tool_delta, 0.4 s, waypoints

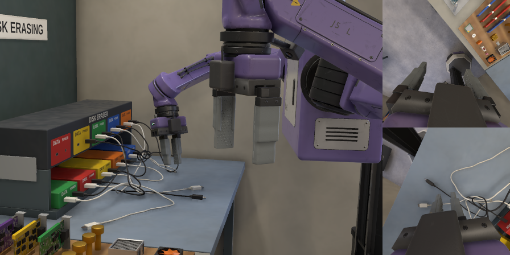R -46 322 1423, 14 96 -23, -85 0 -52, 23. L 72 131 674, 0 100 0, -42 0 91, 94. Base. Camera 1292, 0 16 99, 100 -2 0

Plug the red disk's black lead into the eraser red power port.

R528453534520501430500 L500500500 B500500500
